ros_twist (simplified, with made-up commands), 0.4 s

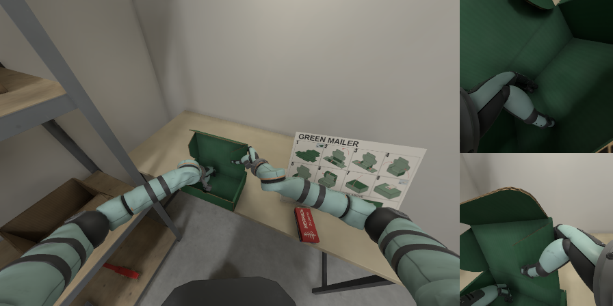R 565 -54 167, 45 75 -49, 89 -42 17, 33, tips 12 8 104, 18 55 106, 3 54 105. L 549 66 14, 1 0 -100, -89 45 -1, 67, tips 12 1 105, 18 -80 106, 3 -78 105. Base. Head -3 39. Camera 130 -5 614, 71 -4 -71, -5 -100 0

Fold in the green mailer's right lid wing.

right_twist: {linear: {x: 0.002, y: 0.004, z: 0.000}, angular: {x: 0.00, y: 0.00, z: 0.00}}
right_gripper: {position: 0.027}
right_thumb: {thumb_x: 0.000, thumb_y: 0.000, thumb_z: 0.000}
right_index: {index_x: 0.000, index_y: -0.001, index_z: -0.002}
right_middle: {middle_x: 0.000, middle_y: -0.015, middle_z: 0.000}
left_twist: {linear: {x: 0.000, y: 0.000, z: 0.000}, angular: {x: 0.00, y: 0.00, z: 0.00}}
left_gripper: {position: 0.068}
left_thumb: {thumb_x: 0.000, thumb_y: 0.000, thumb_z: 0.000}
left_index: {index_x: 0.000, index_y: 0.000, index_z: 0.000}
left_middle: {middle_x: 0.000, middle_y: 0.000, middle_z: 0.000}
cmd_vel: {linear: {x: 0.000, y: 0.000}, angular: {z: 0.000}}
head: {pan: 0.00, tilt: 0.00}
